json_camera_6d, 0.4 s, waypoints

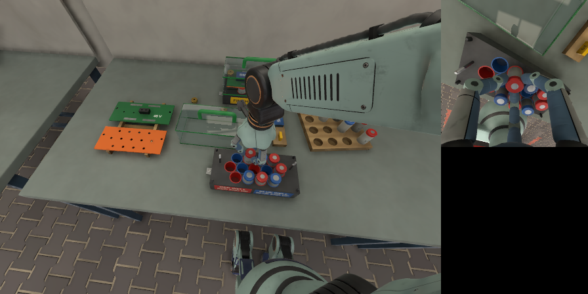R 90 17 529, 0 51 86, 99 10 -6, 26, tips 0 -20 146, 18 11 146, -19 11 146. Base. Camera 1417, 0 -51 -86
{"arm": {"position": [0.090, 0.017, 0.529], "rotation": [0.113, -0.854, 0.508, 0.994, 0.098, -0.056], "gripper": 0.026, "thumb": [0.000, -0.020, 0.146], "index": [0.018, 0.011, 0.146], "middle": [-0.019, 0.011, 0.146]}, "base": [0.000, 0.000, 0.000]}

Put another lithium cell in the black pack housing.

{"arm": {"position": [0.090, 0.022, 0.537], "rotation": [0.113, -0.854, 0.507, 0.994, 0.098, -0.056], "gripper": 0.012, "thumb": [0.000, -0.005, 0.139], "index": [0.001, 0.000, 0.136], "middle": [-0.001, -0.001, 0.136]}, "base": [0.000, 0.000, 0.000]}
